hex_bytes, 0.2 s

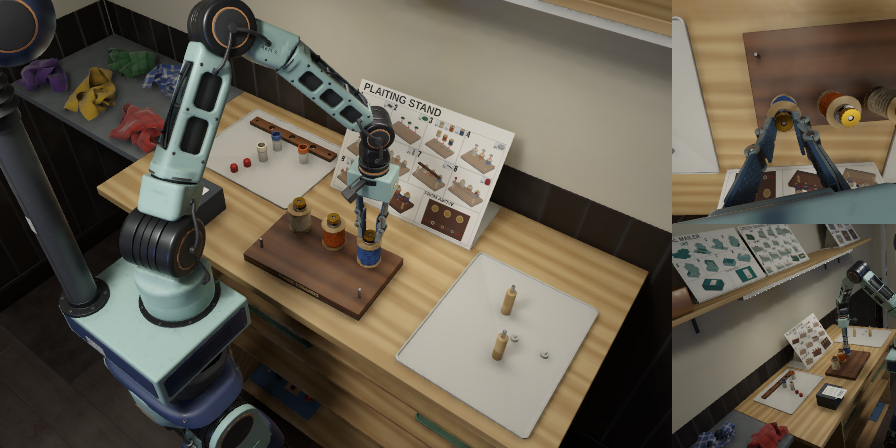R 68 975 958, 0 100 0, -92 -1 39, 27. Base. Camera 1103, -1 71 71, 100 1 0

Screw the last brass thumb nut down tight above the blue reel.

800800800800800800B4E800800800
